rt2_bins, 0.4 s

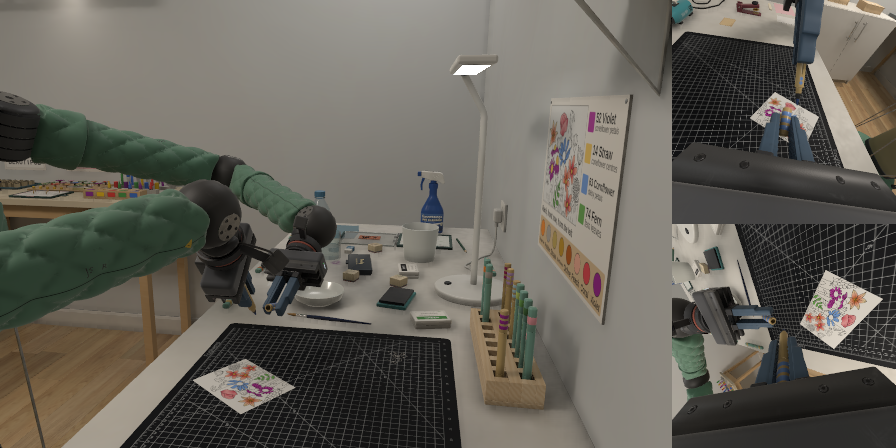R 710 -1 162, -1 65 -76, 1 -76 -65, 12. L 733 79 111, -15 -85 -50, -98 19 -2, 14. Base. Camera 997 -750 457, -18 96 -22, 98 19 0

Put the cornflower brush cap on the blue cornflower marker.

0 128 132 152 207 129 128 254 113 150 160 115 132 164 255 128 128 128
